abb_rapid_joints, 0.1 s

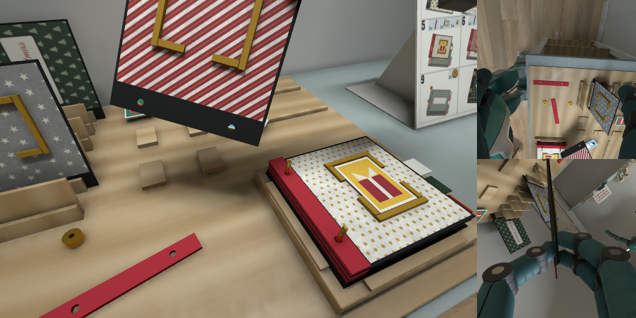R joints 27 78 -23 116 142 -47 -125, 391 -168 233, 13 94 -32, -77 30 56, 0, tips 0 -7 145, 12 7 146, -12 7 147. L joints 107 106 -68 125 -58 102 47, 289 342 354, 1 0 -100, 100 0 1, 126, tips 0 75 145, 12 -74 147, -12 -74 147. Torso joints 482. Base. Head -22 42. Camera 186 -31 244, 69 -28 -67, -37 -93 0
T_ROB_R: MoveAbsJ [26.9,78.4,-23.1,115.9,142.2,-47.1,-125.5], vmax, fine, tool0;
T_ROB_R: g_MoveTo 0.0;
T_ROB_R: Set_thumb [0.0,-6.6,145.1];
T_ROB_R: Set_index [11.5,6.6,145.9];
T_ROB_R: Set_middle [-11.5,6.5,146.8];
T_ROB_L: MoveAbsJ [107.0,106.1,-68.3,125.5,-58.5,102.2,47.4], vmax, fine, tool0;
T_ROB_L: g_MoveTo 126.1;
T_ROB_L: Set_thumb [0.0,75.1,145.4];
T_ROB_L: Set_index [11.5,-74.0,146.6];
T_ROB_L: Set_middle [-11.5,-74.0,146.5];
Set_torso [482.0];
Set_base [0.0,0.0,0.0];
Set_head [-22.0,42.1];

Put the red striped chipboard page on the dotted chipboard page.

T_ROB_R: MoveAbsJ [8.8,80.4,-13.6,122.2,151.5,-41.1,-130.8], vmax, fine, tool0;
T_ROB_R: Set_thumb [0.0,13.8,133.7];
T_ROB_R: Set_index [11.5,-7.2,139.2];
T_ROB_R: Set_middle [-11.5,-9.5,139.4];
T_ROB_L: MoveAbsJ [106.8,105.9,-68.5,125.4,-58.6,102.1,47.4], vmax, fine, tool0;
Set_torso [483.0];
Set_head [-21.9,42.0];
